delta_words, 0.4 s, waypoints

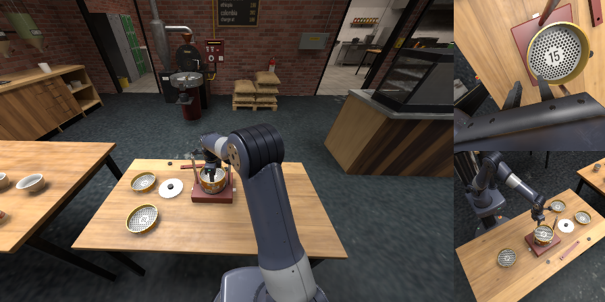R -71 593 505, -1 100 0, 8 0 100, 34. Base. Camera 814, 0 64 77, 100 0 0

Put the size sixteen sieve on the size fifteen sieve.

R right 95 up 43 near 24 cw 17
